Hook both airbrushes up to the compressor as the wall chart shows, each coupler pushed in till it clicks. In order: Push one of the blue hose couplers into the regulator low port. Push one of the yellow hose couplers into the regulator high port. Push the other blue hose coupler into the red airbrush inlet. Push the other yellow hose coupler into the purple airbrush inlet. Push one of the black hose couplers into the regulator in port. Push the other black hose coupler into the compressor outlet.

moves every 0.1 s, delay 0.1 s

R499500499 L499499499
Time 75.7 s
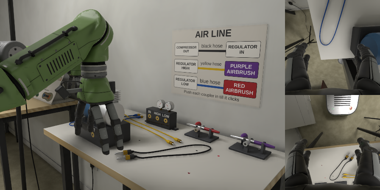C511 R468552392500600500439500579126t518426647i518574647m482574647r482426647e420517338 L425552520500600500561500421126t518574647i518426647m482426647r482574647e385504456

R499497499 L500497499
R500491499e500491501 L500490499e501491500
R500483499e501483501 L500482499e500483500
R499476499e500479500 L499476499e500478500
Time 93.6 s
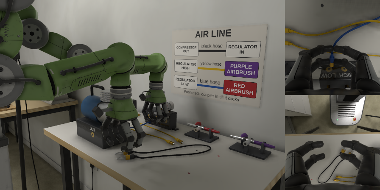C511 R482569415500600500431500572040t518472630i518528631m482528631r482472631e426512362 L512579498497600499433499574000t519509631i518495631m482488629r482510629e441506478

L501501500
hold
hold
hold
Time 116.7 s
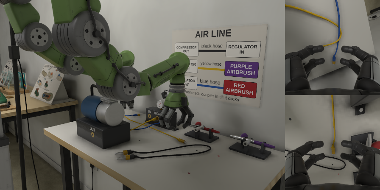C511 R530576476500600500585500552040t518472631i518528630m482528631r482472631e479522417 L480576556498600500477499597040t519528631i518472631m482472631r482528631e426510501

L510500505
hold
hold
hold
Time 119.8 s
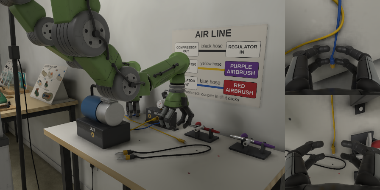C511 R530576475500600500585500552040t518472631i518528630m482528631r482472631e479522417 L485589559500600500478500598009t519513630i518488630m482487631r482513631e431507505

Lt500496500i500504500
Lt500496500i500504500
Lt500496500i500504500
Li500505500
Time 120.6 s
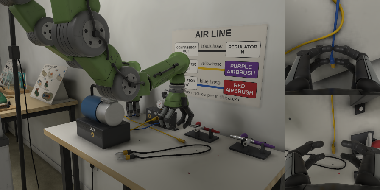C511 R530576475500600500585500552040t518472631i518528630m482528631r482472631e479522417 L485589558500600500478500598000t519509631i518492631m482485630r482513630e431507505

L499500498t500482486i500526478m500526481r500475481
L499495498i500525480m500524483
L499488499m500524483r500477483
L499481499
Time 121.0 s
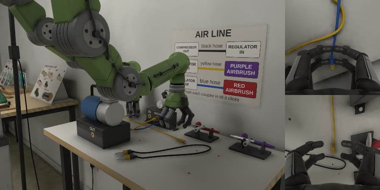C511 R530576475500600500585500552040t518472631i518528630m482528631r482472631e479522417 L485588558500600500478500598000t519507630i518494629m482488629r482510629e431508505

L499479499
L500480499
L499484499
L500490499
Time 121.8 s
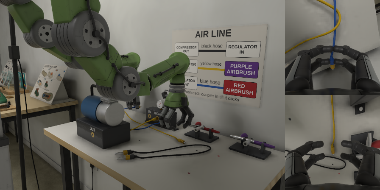C511 R530576475500600500585500552040t518472631i518528630m482528631r482472631e479522417 L485578558500600500478500598000t519507630i518494629m482488629r482510629e430508504

L498499499
hold
hold
L499498499
hold
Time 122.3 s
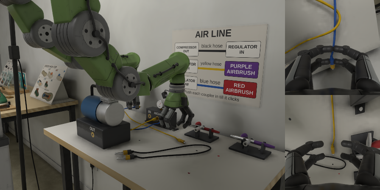C511 R530576475500600500585500552040t518472631i518528630m482528631r482472631e479522417 L485578558500600500478500598000t519507630i518494629m482488629r482510629e430508504

hold
R500506498500496500500t500505500i500497500m500497500r500503500
R501512496500493500500t500507500i500495500m500495500r500505500
R502516495500492500500m500495500r500505500
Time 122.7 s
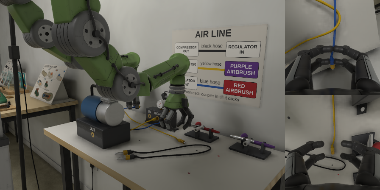C511 R530579475500600500582500557033t518476631i518526630m482526631r482474631e479522417 L485578558500600500478500598000t519507630i518494629m482488629r482510629e430508504

R501517496500492500500i500495500m500495500r500505500
R500516497500494500500i500496500m500496500r500504500
R500513499t500501500m500497500r500503500
R500511499t500499499i500498499m500497499r500503499
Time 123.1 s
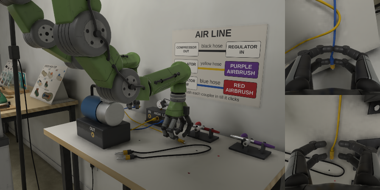C511 R531586474500600500577501564026t518479631i518521630m482521631r482479631e479523416 L485578558500600500478500598000t519507630i518494629m482488629r482510629e430508504

R500509499t500503497i500492496m500491496r500509496
Rt500500499i500499500m500498500r500502500
R499500499t500503499i500495498m500495498r500505498
R499499499t500499502i500503502m500504502r500496502
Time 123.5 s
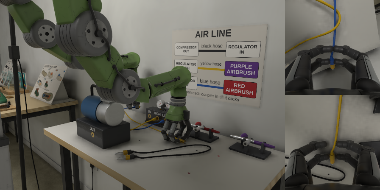C511 R531589474500600500577500564020t518481629i518517629m482516629r482484629e479524416 L485578558500600500478500598000t519507630i518494629m482488629r482510629e430508504

Rt500501502i500499502m500499502r500501502
Rt500504501i500497502m500497502r500503501
Rt500506501
Rt500505500i500495500m500495500r500505500
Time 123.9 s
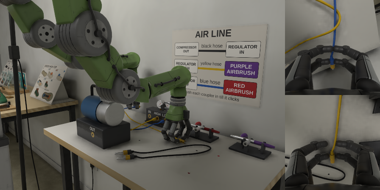C511 R531589474500600500577500564014t518485631i518515631m482514631r482486630e479524416 L485578558500600500478500598000t519507630i518494629m482488629r482510629e430508504

Rt500504500i500495500m500495500r500502500
Rt500504500i500495500m500500499r500499500
Ri500495500m500501500
Rt500504500i500495500
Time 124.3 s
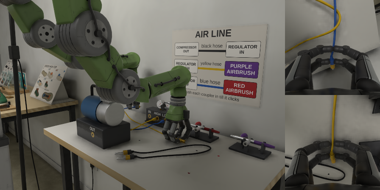C511 R531589474500600500577500564004t518490631i518510631m482513631r482486631e479524416 L485578558500600500478500598000t519507630i518494629m482488629r482510629e430508504

Rt500504500i500495500
Rt500504500i500494500
Rt500505500
Rt500503497i500494496m500495497r500505497
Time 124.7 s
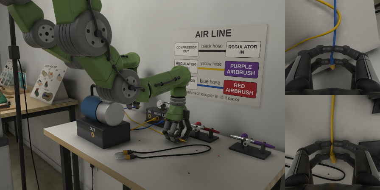C511 R531588474500600500577500564000t518492632i518508632m482514631r482485631e479524416 L485578558500600500478500598000t519507630i518494629m482488629r482510629e430508504

Rt500510492i500484488m500484491r500516491
Rt500516486i500475479m500476483r500524484
Rt500518486i500473478m500475482r500526482
R499494499
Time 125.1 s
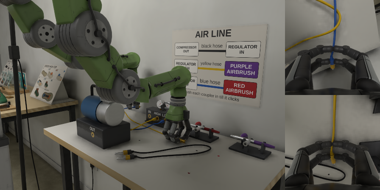C511 R531589474500600500577500564000t518493630i518507630m482510629r482488629e479524416 L485578558500600500478500598000t519507630i518494629m482488629r482510629e430508504

R499488499r500525483
R500482500
R500479499
R500480500
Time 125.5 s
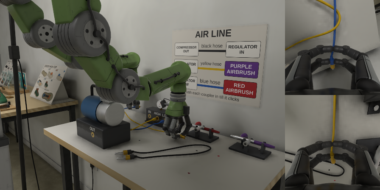C511 R531582474500600500577500564000t518493630i518507630m482510629r482488629e479523416 L485578558500600500478500598000t519507630i518494629m482488629r482510629e430508504

R500484500
R499491499
hold
hold
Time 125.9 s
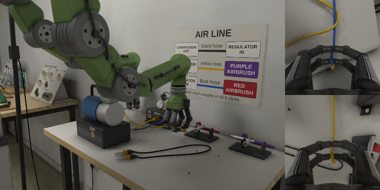C511 R531578474500600500577500564000t518493630i518507630m482510629r482488629e479522416 L485578558500600500478500598000t519507630i518494629m482488629r482510629e430508504

hold
R502498495500496500500
R506497489500492500500
R509496482500487499500
R512495476500482499500
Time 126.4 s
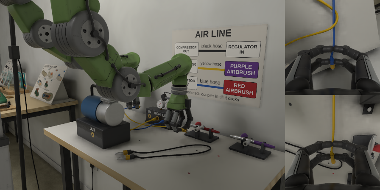C511 R532578472500600500573500568000t518493630i518507630m482510629r482488629e479522416 L485578558500600500478500598000t519507630i518494629m482488629r482510629e430508504

R516495470500477499500
R519494466500473499500
R521495465500471500500
R522497466500471500500
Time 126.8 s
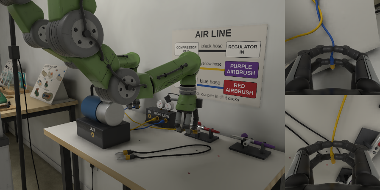C511 R539575459501600501546499589000t518493630i518507630m482510629r482488629e479522410 L485578558500600500478500598000t519507630i518494629m482488629r482510629e430508504

R523499467500471499500
R524499469499471499500
R525501470499471499500
R526503471499471499500
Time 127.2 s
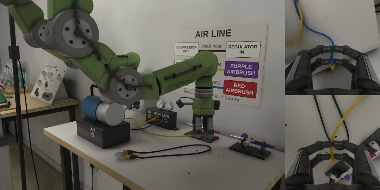C511 R550575445501600501504498600000t518493630i518507630m482510629r482488629e482521406 L485578558500600500478500598000t519507630i518494629m482488629r482510629e430508504

R527505472499471499500
R527506474499472499500
R525507480500476499500
R522507486500480498500
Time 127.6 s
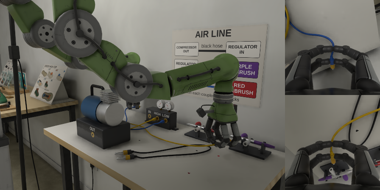C511 R562577433501600501461499592000t518493630i518507630m482510629r482488629e489519404 L485578558500600500478500598000t519507630i518494629m482488629r482510629e430508504

R517505494500487498500
R513503500500493499500
R507501501
hold
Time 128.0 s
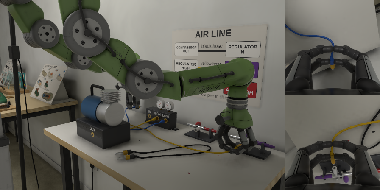C511 R571580430501600502442499581000t518493630i518507630m482510629r482488629e496516405 L485578558500600500478500598000t519507630i518494629m482488629r482510629e430508504

R498499500500500499500
hold
hold
hold
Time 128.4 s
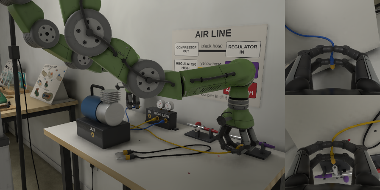C511 R571580430502600502442500581000t518493630i518506630m482510629r482488629e496517405 L485578558500600500478500598000t519507630i518494629m482488629r482510629e430508504

R502498503500499500500
R505497506499499501500
R505497506
R503499505500499500500
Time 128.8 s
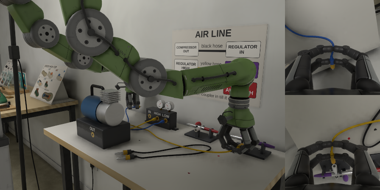C511 R573580431501600501441500581000t518493630i518506630m482510629r482488629e499515406 L485578558500600500478500598000t519507630i518494629m482488629r482510629e430508504

R502501503
R502501502
R502500502
R503499504 L499499499
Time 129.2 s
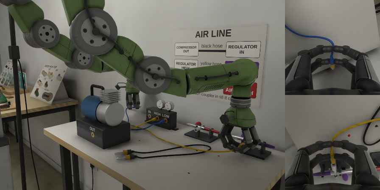C511 R574581433501600501441500580000t518493630i518506630m482510629r482488629e500515407 L485578558500600500478500598000t519507630i518494629m482488629r482510629e430508504

R504498505
R506497506
R508497507
R508496508
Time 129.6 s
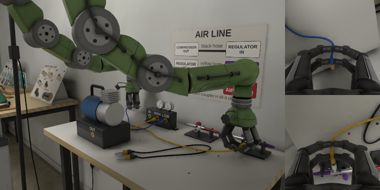C511 R575581434501600501441500581000t518493630i518506630m482510629r482488629e502513408 L485578558500600501478500598000t519507630i518494629m482488629r482510629e430508504

R508496507
hold
hold
hold
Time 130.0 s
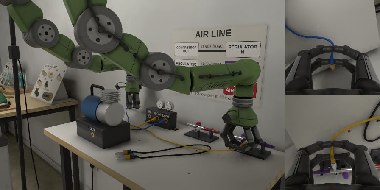C511 R576581435501600501441500581000t518493630i518506630m482510629r482488629e503513409 L485578558500600500478500598000t519507630i518495629m482488629r482510629e430507504

R501498501
R498499499i500474480
R498499499t500510492i500482487m500483489r500519489
Rt500499497i500498496m500496497r500506497
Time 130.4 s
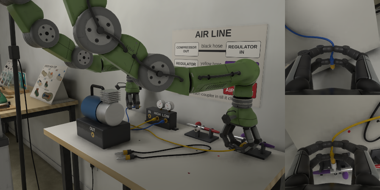C511 R576581435502600501441500580000t518493630i518506630m482510629r482488629e502513408 L485578558500600500478500597000t519507630i518495629m482488629r482510629e430507504

Rt500490500i500510500m500507501r500496501
Rt500489501i500512501m500508501r500494501 Lr500476483
R499500500t500490502i500512501m500508501r500494501
Rt500496501i500506501m500504501r500496501
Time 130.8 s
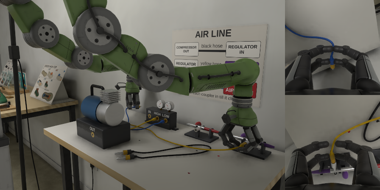C511 R576581435502600501440500580019t518482630i518517630m482517630r482483630e502513408 L485578558500600500478500598000t519507630i518495629m482488629r482510629e430508504

Rt500500501i500501500r500499500
Rt500501500r500501500
Rm500499500
hold
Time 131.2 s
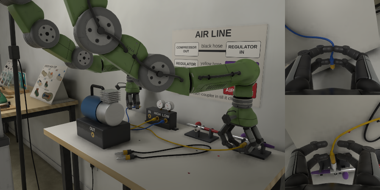C511 R576581435501600501440500580021t518482631i518519630m482518631r482482630e502513408 L485578558500600500478500598000t519507630i518495629m482488629r482510629e430508504

hold
hold
R497489499500501500500 L498497493498503500500
R494480499 L498494484495506499500
R484478500498501498500 L498490472492509498500
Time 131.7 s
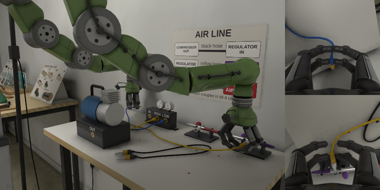C511 R575578435502600501441500581020t518482631i518518630m482518630r482482630e501513408 L485577556500600498481502598000t519507630i518495629m482488629r482510629e429508503

R472480501496501497500 L497487462490512499500
R460486502495501497500 L498484453488514499500e498504489
R453492503494501497500t500497500i500503500m500504500r500497500 L502483447486515500500e501502489
R450496503494501497500t500491500i500508500m500509500r500491500 L508484446486515501500
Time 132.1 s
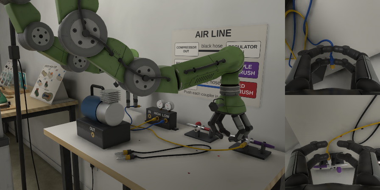C511 R562571435506600495443507582020t518482631i518518630m482518630r482482630e486517406 L485571538500599483499517599000t519507630i518494629m482488629r482510629e426511496

R450498502494501498500t500491500i500509500m500510500r500490500 L514486446487514501500
R451499499495500499500m500507500r500493500 L520489446489511501500i500525480
R451499496497499499500 L526491448492508501500
R450499493499498500500 L531494450497502501500
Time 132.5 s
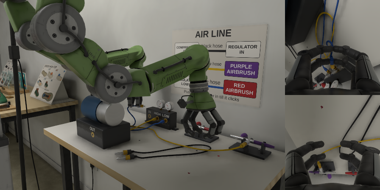C511 R541569435511599488444516581038t518473631i518527630m482527631r482473630e468520400 L492566514495595468517533593000t519507630i518494629m482488629r482510629e432508491

R451499490 L535497452501496500500
R452499487500498502500 L537501455505489499500
R452500485501497503500 L536505457509483499500
R452500484503496504500 L532507461511477499500
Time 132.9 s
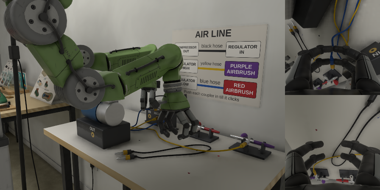C511 R523569432511599488442516580039t518472631i518528630m482528631r482472630e456521391 L505566496496595470511531595000t519507630i518494630m482488629r482510629e437507484

R453500482503496504500 L525509465512473500500
R453500481503496504500 L517511469512471501500
R453500481504496505500 L512512472511471501500
R455500481504496505500 L508511477509473502500
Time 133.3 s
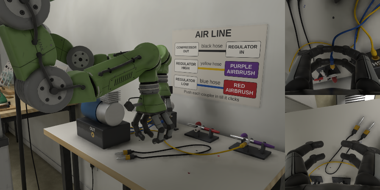C511 R500568423506600494436508576039t518472631i518528630m482528631r482472630e437517374 L518570479502599489469511594000t519507630i518495629m482488629r482510629e440508472

R459500482503496504500e472493471 L505509482507477502500e504498492
R467500486503497504500 L503507487505483502500t499482486
R477500490502498503500 L501505491503489502500
R488500495
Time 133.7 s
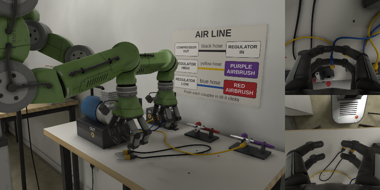C511 R485568417501600499432501573039t518472631i518528630m482528631r482472630e429514365 L520575472500600498443502582000t519508631i518494630m482488629r482510629e443507468

Re498505500 Lt500482486m500525483
L499499500500499499500
L499499500
L498499500500500500500
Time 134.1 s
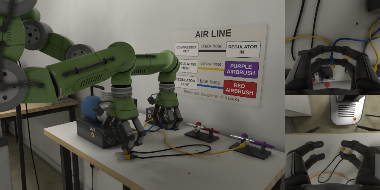C511 R482568416500600500431500573039t518472631i518528630m482528631r482472630e427514363 L520575471500600500439500579000t518508631i518494630m482488629r482510629e443507467

hold
L499499500
hold
R498500500
hold
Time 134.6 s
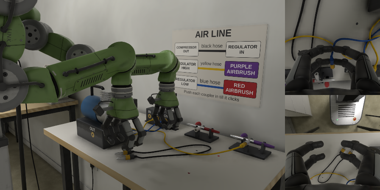C511 R482569416500600500431500573039t518472631i518528630m482528631r482472630e427514363 L520575471500600500439500579000t518508631i518494630m482488629r482510629e443507467

R498499500
hold
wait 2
B501497500
B505487500
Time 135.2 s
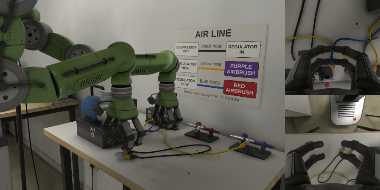C511 R482568416500600500431500573039t518472631i518528630m482528631r482472630e427514362 L520575471500600500439500579000t518508631i518494630m482488629r482510629e444507467

B510474500
B514462500
R506502497 B516456500
B517455500
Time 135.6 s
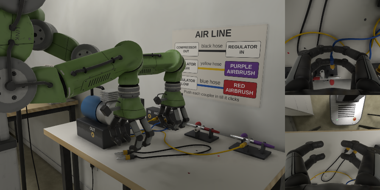C511 R493568411501600500431501573039t518472631i518528630m482528631r482472630e441514356 L531574466501600499439501579000t518508631i518494630m482488629r482510629e458506460

B516459500
B512468500
B507481500
hold
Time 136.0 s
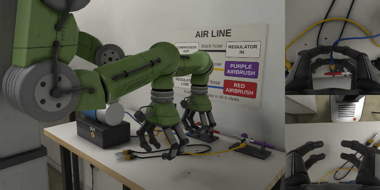C511 R511569402499600500431499573039t518472631i518528630m482528631r482472630e456514348 L549575457499600500439500579000t518508631i518494630m482488629r482510629e471507454

hold
hold
hold
hold
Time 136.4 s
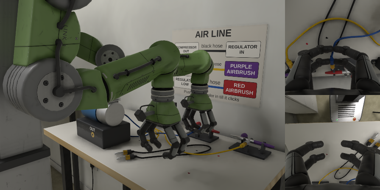C511 R509568403501600500431501573039t518472631i518528630m482528631r482472630e455514349 L547575459500600499439501579000t518508631i518494630m482488629r482510629e471507454

hold
hold
hold
hold
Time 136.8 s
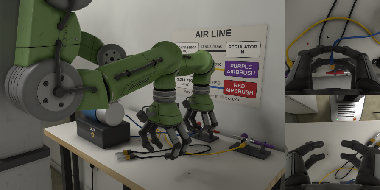C511 R511569402500600500431500573039t518472631i518528630m482528631r482472630e455514349 L549575458500600500439500579000t518508631i518495630m482488629r482510629e472507454

hold
hold
hold
L491502502
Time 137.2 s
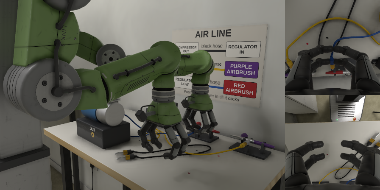C511 R510568402500600500431500573039t518472631i518528630m482528631r482472630e455514349 L548575458500600500439500579000t518508631i518495630m482488629r482510629e471507454

L482506506
L475509510
L473510513
L481509514
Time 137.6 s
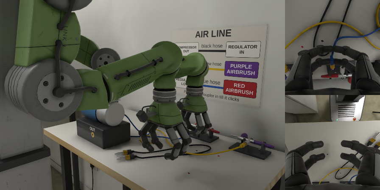C511 R510568402500600500431500573039t518472631i518528630m482528631r482472630e455514349 L540578461500600500439500579000t518508631i518495630m482488629r482510629e462512455

L493506513
L499503507501500500500
hold
hold
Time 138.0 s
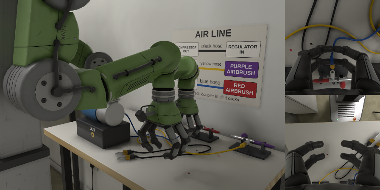C511 R510568402500600500431500573039t518472631i518528630m482528631r482472630e455514349 L537580466500600500439500579000t518508631i518495630m482488629r482510629e461513456

hold
hold
L502498503
L506497505
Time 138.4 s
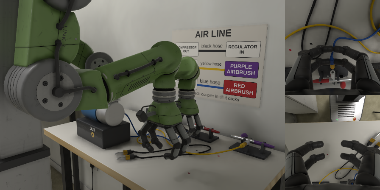C511 R510568402500600500431500573039t518472631i518528630m482528631r482472630e455514349 L538580465500600500439500579000t518508631i518495630m482488629r482510629e462513456

L506499504
L504501503
L502502502
L501501502
